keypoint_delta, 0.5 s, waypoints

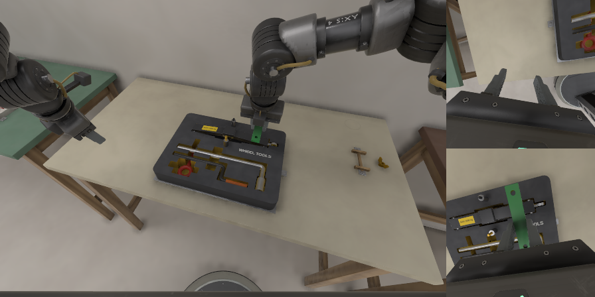R 115 431 450, 9 95 29, 96 0 -29, 25. L -360 377 371, -6 93 37, 74 29 -61, 58. Base. Head 0 50. Camera 597, 0 77 64, 100 0 0

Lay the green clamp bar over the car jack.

R410524552523500494476500509 L500500500 B500500500
